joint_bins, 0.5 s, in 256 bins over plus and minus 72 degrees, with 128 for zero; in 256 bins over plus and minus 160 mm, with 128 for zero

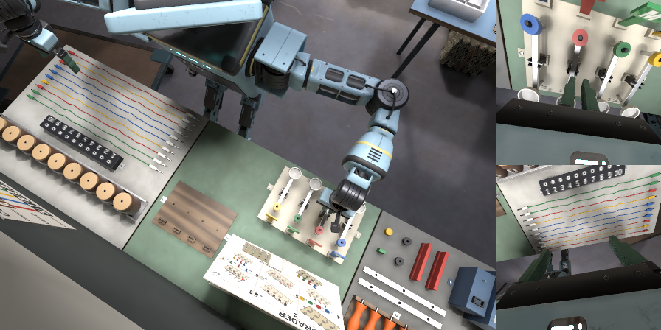R joints 144 67 -84 115 -62 115 -125, 362 -337 381, 0 0 -100, 0 -100 0, 110. L joints 107 104 -90 105 90 -82 0, 315 603 120, 3 -1 -100, -2 -100 1, 13. Torso joints 442. Base. Camera 584 440 1107, -27 -15 -95, -48 88 0

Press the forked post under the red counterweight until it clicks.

128 128 128 128 128 128 128 255 124 124 124 122 128 133 125 30 128 128 128 128
